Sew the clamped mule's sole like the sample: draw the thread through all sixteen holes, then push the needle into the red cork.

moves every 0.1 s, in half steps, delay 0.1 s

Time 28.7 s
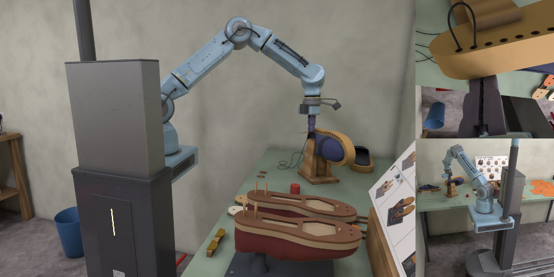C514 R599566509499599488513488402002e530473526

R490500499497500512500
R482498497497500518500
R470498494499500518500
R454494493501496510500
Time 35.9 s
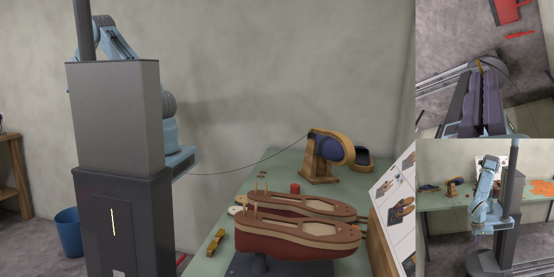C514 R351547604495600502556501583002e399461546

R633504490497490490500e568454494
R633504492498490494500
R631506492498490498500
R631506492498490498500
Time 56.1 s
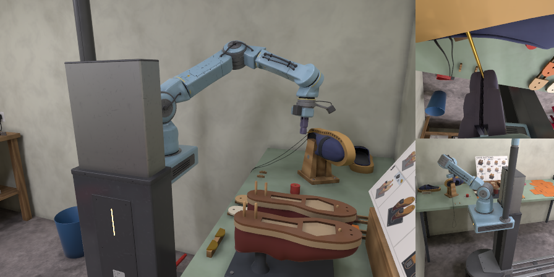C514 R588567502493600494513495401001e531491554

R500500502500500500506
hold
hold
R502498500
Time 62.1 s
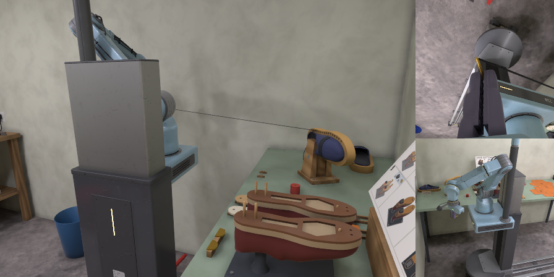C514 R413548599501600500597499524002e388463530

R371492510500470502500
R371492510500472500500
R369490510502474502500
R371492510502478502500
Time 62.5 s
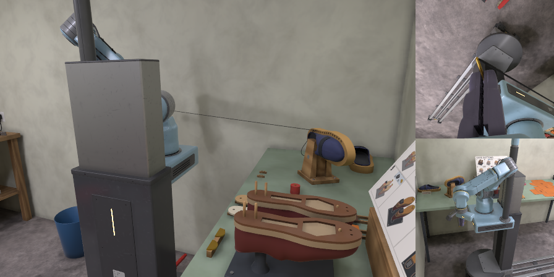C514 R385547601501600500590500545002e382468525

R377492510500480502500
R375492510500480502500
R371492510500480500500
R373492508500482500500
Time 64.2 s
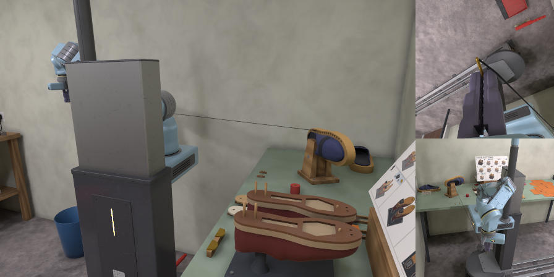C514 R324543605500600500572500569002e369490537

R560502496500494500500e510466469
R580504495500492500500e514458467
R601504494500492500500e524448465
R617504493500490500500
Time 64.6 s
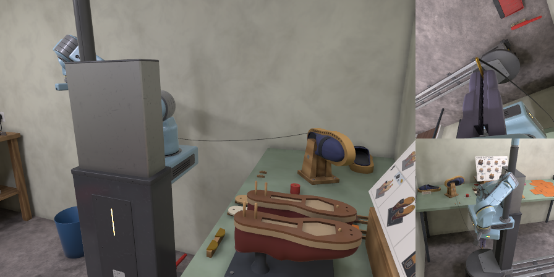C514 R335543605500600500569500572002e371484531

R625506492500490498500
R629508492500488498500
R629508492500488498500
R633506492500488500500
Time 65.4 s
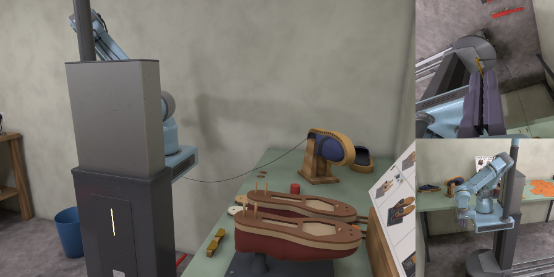C514 R389546601500600500556500583002e391460527

R631508492500488500500e555468521
R625508492500488500500
R627506492500490498500
R631506492500490498500
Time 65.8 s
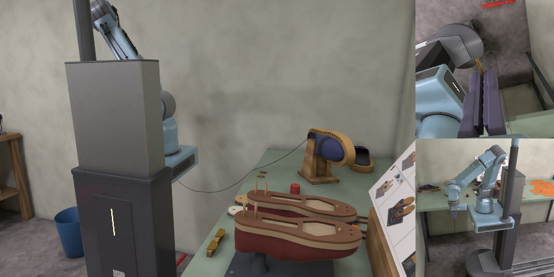C514 R420548599499600500547500588002e407451533

R629506492500488498500
R629506492500488500500
R631506492500488500500
R629506490500488498500
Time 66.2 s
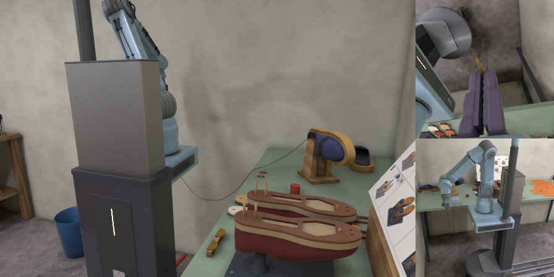C514 R445549597499600500540500591002e418448539

R627506486500490498500
R628508480500490498500
R626508472500488500500
R623506462500488500500
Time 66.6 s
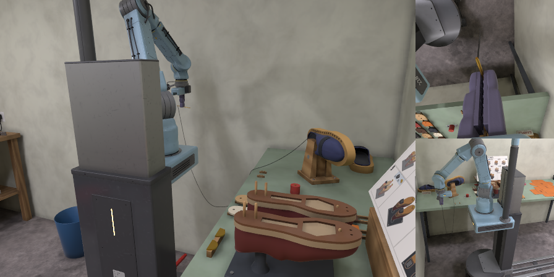C514 R476551593500600500531500595002e437446548

R617506451500488498500
R614506445500488498500e563502516
R610506435500488498500
R605506426498490498500
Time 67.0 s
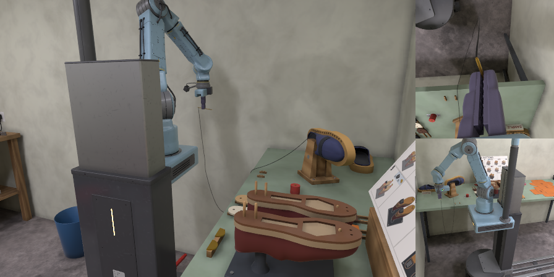C514 R502552582500600500522500598002e452446551

R597506418498490500500
R592508412500488500500
R588508403500488498500
R580506399500488498500
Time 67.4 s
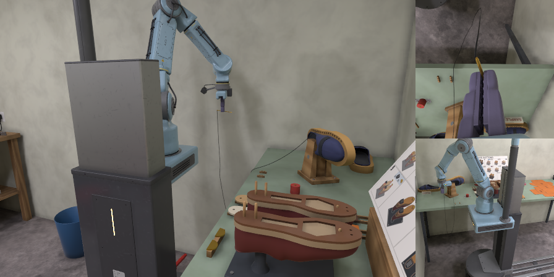C514 R520554567499600500515500599002e464446550

R575506398498488500500
R575506396498488500500
R575506396498490498500
R575506392500490498500
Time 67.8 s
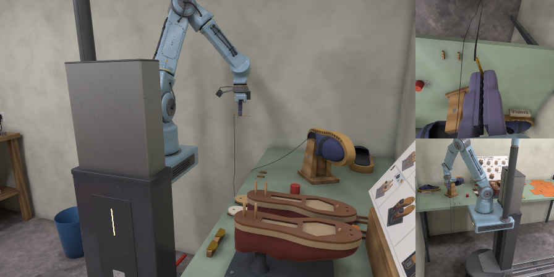C514 R537555545499600500505500600002e479447545

R573506394500488498500
R573506394498488496500e570520472
R575506396497488492500
R575508396497488492500
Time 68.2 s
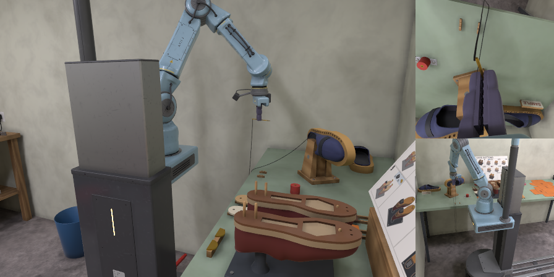C514 R553557522501600500497500600002e495450538

R580510399497490490500
R583514415497492488500
R587524447495494486500
R587532481497498486500
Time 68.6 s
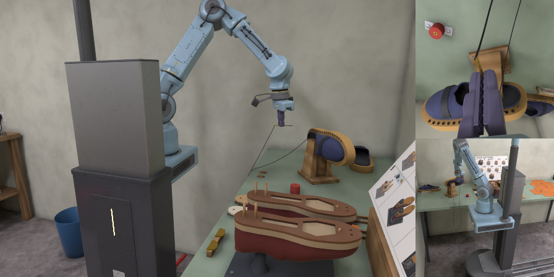C514 R570559501508600498489503599002e510456529

R574528503497500490500
R560518508499500492500
R540510508
R522504507
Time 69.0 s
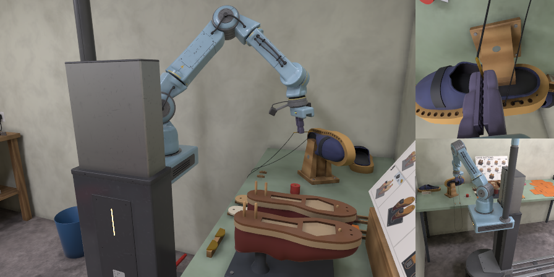C514 R587565498515599496488506599002e520464528

R510500505
hold
hold
hold
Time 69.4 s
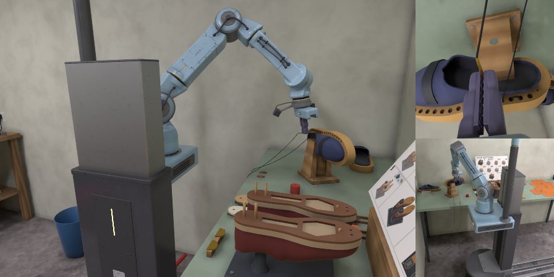C514 R590565499516599496488506599002e522466529

R504500500
R510500501500500502500
R514500503
R514500503
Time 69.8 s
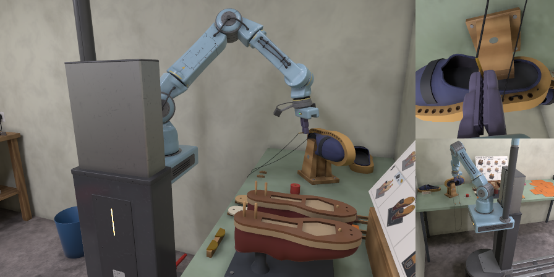C514 R591565499515599496488506599002e523467529

hold
hold
R500500500
hold
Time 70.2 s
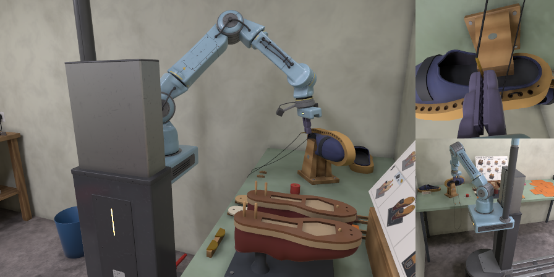C514 R592565500515599496488506599002e524467529

hold
R514500501
R530500504
R536500504
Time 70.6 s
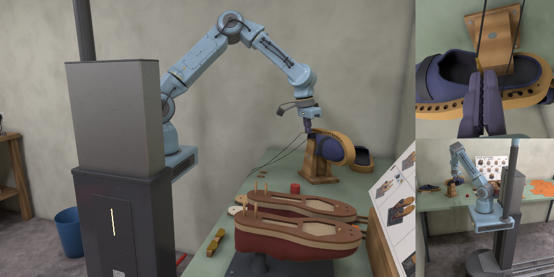C514 R594565500515599496488505599002e525469529

R534500504
R522500501
R512500501
hold
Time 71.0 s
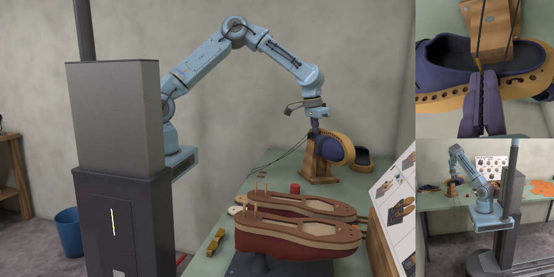C514 R601565501515599496488506599002e528472529

R500500502500500500510
R500500502500500500506
R500500500
hold
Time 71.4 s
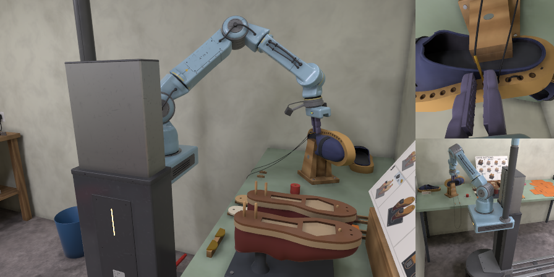C514 R601565501515599496488506599012e528472529

R500498500
R496480502500500504500
R496464504499500508500
R520470505501500510500
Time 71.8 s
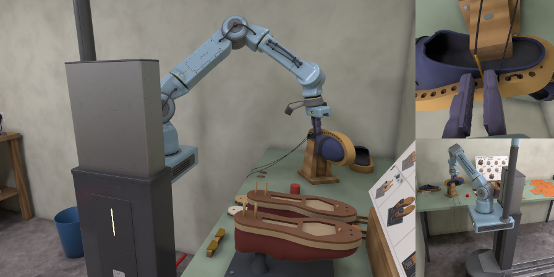C514 R601564501514599496488505599012e528472529

R548486509503500510500
R564500508506498506500e545552491
R560508510506498502500e541550489
R534524504504500500500
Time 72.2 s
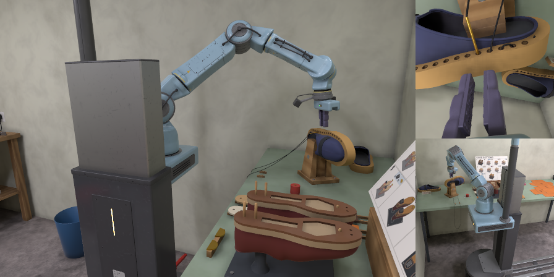C514 R610560503508600499487502599012e535480528

R508538501
R496526500502500498500
R498508500
hold
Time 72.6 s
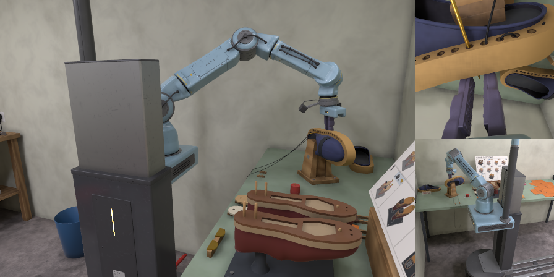C514 R613565503508600501487500599012e537483527

hold
hold
hold
R498500498
R498500496500500500488
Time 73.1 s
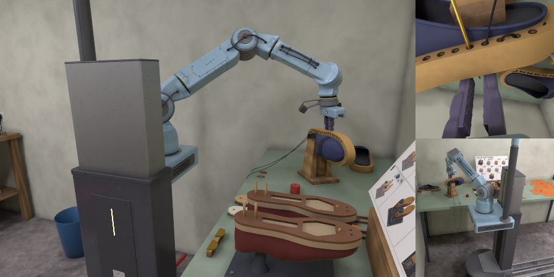C514 R613565503508600501487500599012e537483527

R500500496
hold
hold
hold
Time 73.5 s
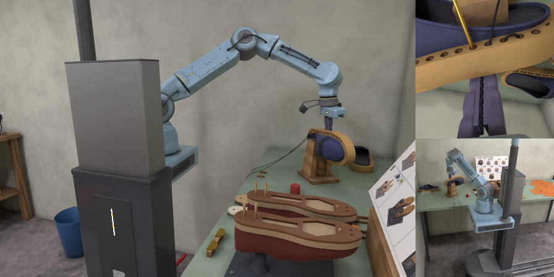C514 R613565502508600501487500599001e537483526

hold
R502500500
R514500503
R528502504
R544504505
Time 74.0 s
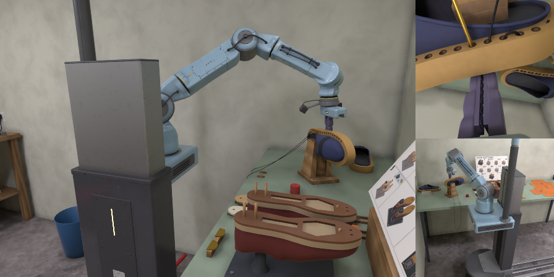C514 R615565503508600501487500599001e539485526

R554504505
R544506505
R524508503
R508504502
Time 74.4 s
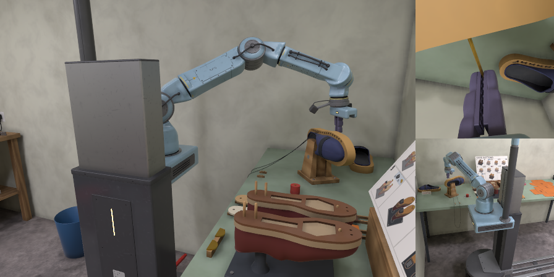C514 R624566504508600501487500599001e543493524

R502502500500500500510
R500500500500500500506
R500500500
hold
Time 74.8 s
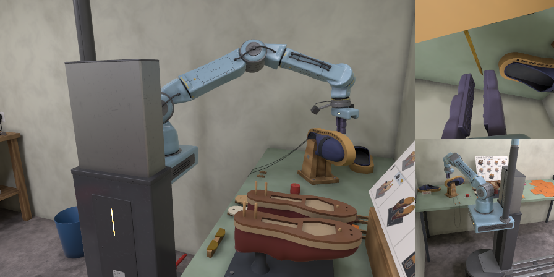C514 R625567504508600501487500599013e544494523

R498500502
R488496501500500502500
R474492500500500504500
R456494497500500506500
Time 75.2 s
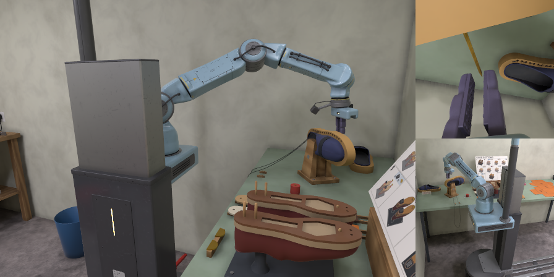C514 R624567504507600501487500599012e544493524

R446498493499500508500
R456500493500500506500
R474500494500500504500
R488500495
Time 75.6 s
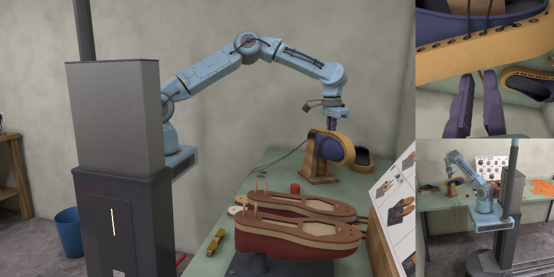C514 R613566503503600501487500599012e539485526

hold
hold
hold
R500500500500500500488
hold
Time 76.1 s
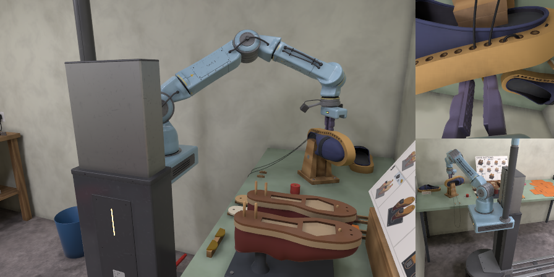C514 R612566502502600501487500599012e539485526

hold
hold
hold
hold
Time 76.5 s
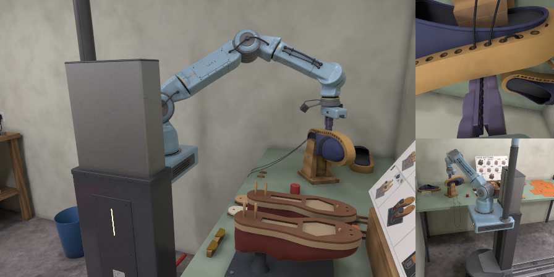C514 R612566502502600501487500599002e539485526

R504500500500500496500
R510498501501500488500
R520498503501500482500
R530496504501500482500
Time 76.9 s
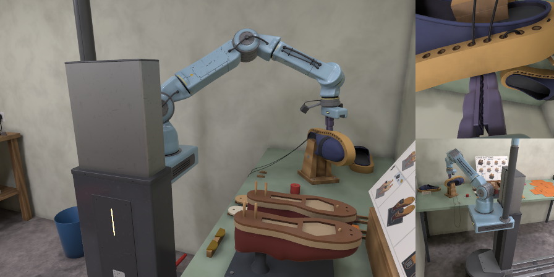C514 R614566503508600501487500599002e538484526

R532494504501510488500
R522490501500530494500
R514486503502550498500
R512482503502566500500e506526536
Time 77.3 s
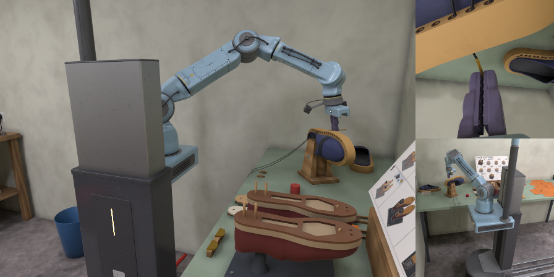C514 R619564503515599500503500600002e538485527

R514480501500578502500
R516476503500588502500
R516478501502594502500
R514484499502594502500
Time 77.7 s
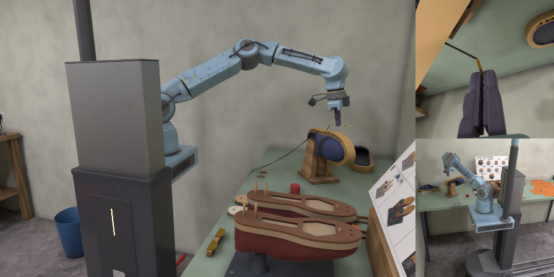C514 R623559504511599490567500575002e541494534

R512490497504594502500
R510494495506596502500
R508500493506594500500
R506504494506594500500
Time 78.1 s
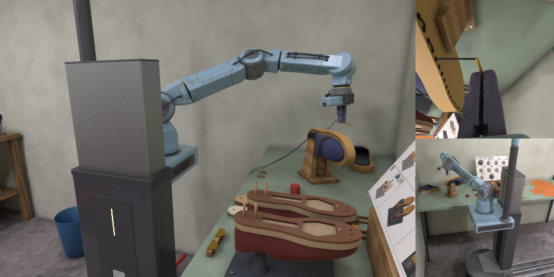C514 R625557503502599488598500522002e545501533

R506506496506594500500
R506506492506592498500
R506506492506594496500
R504506494506594496500e511528481
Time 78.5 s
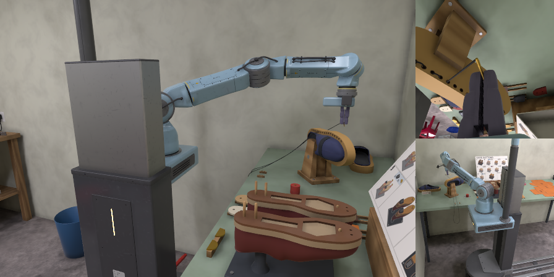C514 R627558501496600494583500445002e550510525

R504510494504592498500
R502514496500588500500
R496518496498578504500
R490526497497564510500
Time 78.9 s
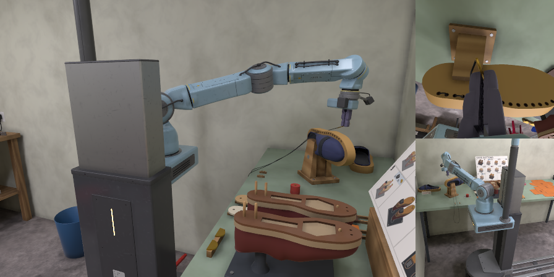C514 R627561501493600498533500406002e552516522

R488524497497544510500
R488514497498520504500
R490504499
hold
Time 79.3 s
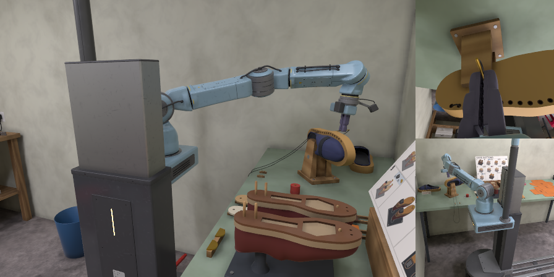C514 R624564500488599498513500401002e552518523

R498500500
hold
hold
hold
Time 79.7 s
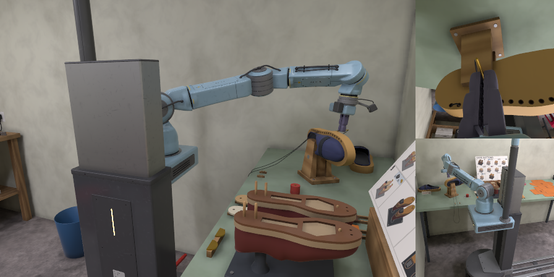C514 R624564500488599498513500401002e552518524

R494500500500500502500
R488500499
R486500499
R486500499
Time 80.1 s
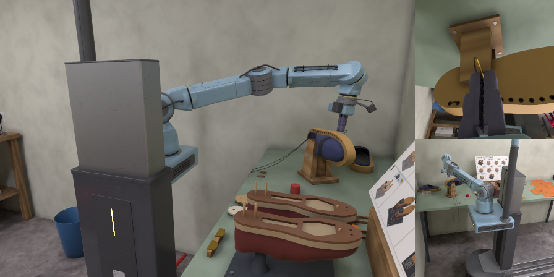C514 R623565500487599498513500401002e552517525

R490500499
R496500500500500502500
hold
hold
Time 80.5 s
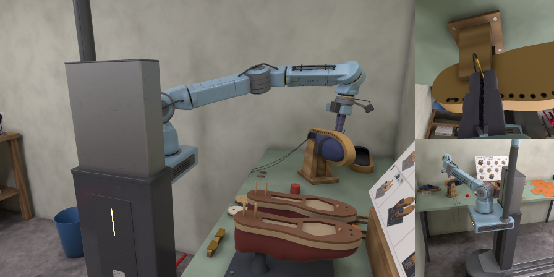C514 R621564500487599498513500401002e551516528

hold
R486502499500500502500
R472504496500500506500
R464502496e490492535
